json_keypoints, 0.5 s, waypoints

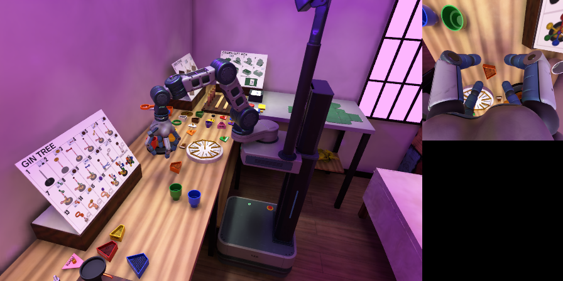R 507 361 170, -1 -1 -100, 64 -77 0, 72, tips 0 -45 157, 45 0 157, 0 45 158, -45 0 158. Base. Camera 102 1253 802, 18 -84 -51, -97 -23 4
{"arm": {"points": [507.9, 362.2, 289.9, 477.9, 396.8, 169.9, 536.4, 326.1, 169.9], "thumb": [0.0, -45.4, 157.2], "index": [45.3, 0.0, 157.2], "middle": [0.0, 45.5, 157.5], "ring": [-45.4, 0.0, 157.6]}, "base": [0.0, 0.0, 0.000]}

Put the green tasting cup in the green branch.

{"arm": {"points": [412.3, 476.4, 214.9, 382.8, 512.0, 95.0, 441.6, 441.3, 94.8], "thumb": [0.0, -45.4, 157.1], "index": [45.9, 0.0, 157.1], "middle": [0.0, 46.1, 156.8], "ring": [-45.2, 0.0, 157.6]}, "base": [0.1, 0.0, 0.000]}
